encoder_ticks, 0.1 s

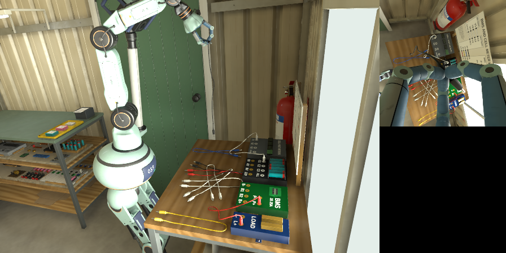R joints -20 -14 81 10 73 58, 390 178 605, 45 37 -81, 75 -66 11, 0, tips 0 -5 134, 11 6 132, -6 4 135. Torso joints 299. Base. Camera 714 -1019 711, -33 86 -39, 94 32 -9
1823,1890,2972,2163,2880,2711,0,0,-5,134,11,6,132,-6,4,135,299,0,0,2048

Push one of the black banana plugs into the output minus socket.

1857,1868,2961,2167,2856,2720,0,0,1,130,6,4,129,2,-1,129,299,0,0,2048
